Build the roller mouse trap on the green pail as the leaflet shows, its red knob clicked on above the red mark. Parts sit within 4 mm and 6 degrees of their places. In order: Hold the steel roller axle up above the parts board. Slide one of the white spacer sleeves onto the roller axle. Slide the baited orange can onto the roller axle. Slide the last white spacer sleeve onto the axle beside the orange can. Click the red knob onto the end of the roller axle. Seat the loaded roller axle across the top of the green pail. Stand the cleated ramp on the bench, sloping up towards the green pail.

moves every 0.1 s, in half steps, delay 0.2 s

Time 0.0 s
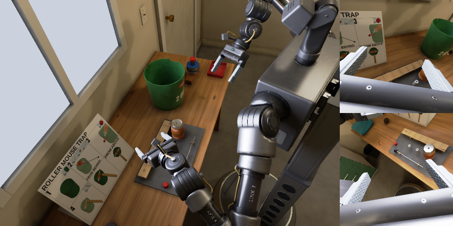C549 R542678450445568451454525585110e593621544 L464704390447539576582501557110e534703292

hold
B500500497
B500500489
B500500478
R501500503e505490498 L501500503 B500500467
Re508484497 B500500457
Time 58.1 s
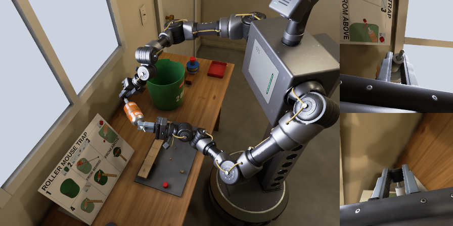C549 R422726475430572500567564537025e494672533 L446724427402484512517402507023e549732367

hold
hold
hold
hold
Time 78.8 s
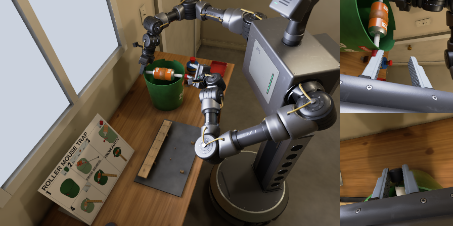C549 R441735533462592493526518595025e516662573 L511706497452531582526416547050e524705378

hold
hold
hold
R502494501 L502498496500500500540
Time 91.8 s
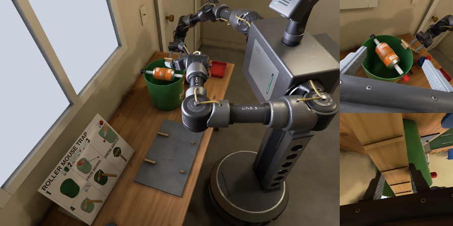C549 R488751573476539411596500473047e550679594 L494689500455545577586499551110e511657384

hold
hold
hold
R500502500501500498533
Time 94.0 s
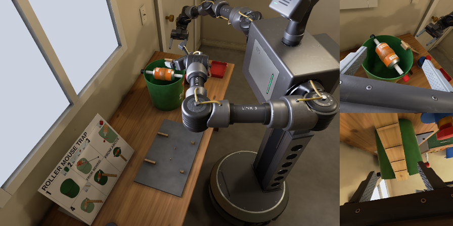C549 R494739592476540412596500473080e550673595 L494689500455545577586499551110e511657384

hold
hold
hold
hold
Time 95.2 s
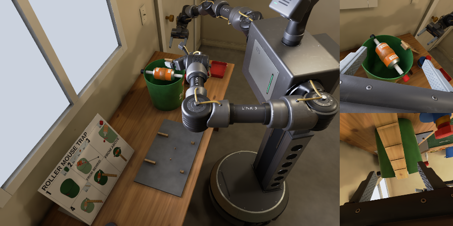C549 R494738593476540412596500473080e550673595 L494689500455545577586499551110e511657384

done
